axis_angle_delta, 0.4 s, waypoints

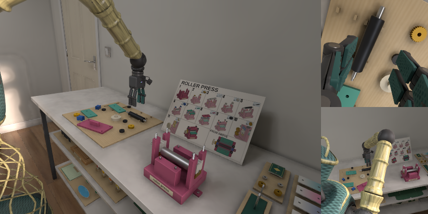R 795 51 126, -1 -1 -100, -79 -61 1, 58. Base. Camera 634 -856 442, 30 89 -35, 95 -29 7

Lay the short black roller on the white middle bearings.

position: -0.8 3.9 -3.7; rotation: 0.02 0.01 -1.00 6.2
base: 0.0 0.0 0.0
